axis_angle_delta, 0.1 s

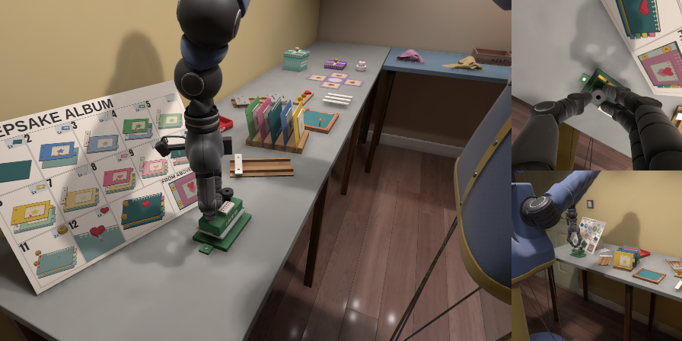R 605 121 93, 0 0 -100, 53 -85 0, 15, tips 0 -19 176, 15 18 178, -15 18 177. Base. Camera 303 552 509, 36 -77 -54, -90 -43 1

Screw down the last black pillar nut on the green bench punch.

position: 0.1 0.0 -0.1; rotation: 0.00 0.00 -1.00 26.0; gripper: 0.0; thumb: 0.0 0.8 -0.3; index: 0.0 -0.6 -0.2; middle: 0.0 -0.4 -0.2
base: 0.0 0.0 0.0
